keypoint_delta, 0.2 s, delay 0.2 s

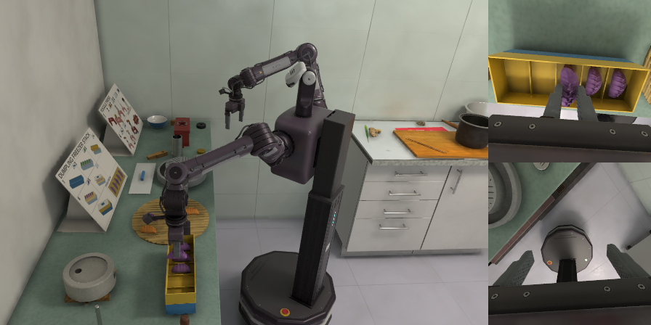R -1 812 1816, 0 100 0, 54 0 84, 110. L -169 911 980, 0 100 0, -12 0 99, 20. Base. Camera 1055, 3 50 87, 100 -6 0

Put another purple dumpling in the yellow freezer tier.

R500500500500500499500500499 L519516448500499496500499505 B500500500
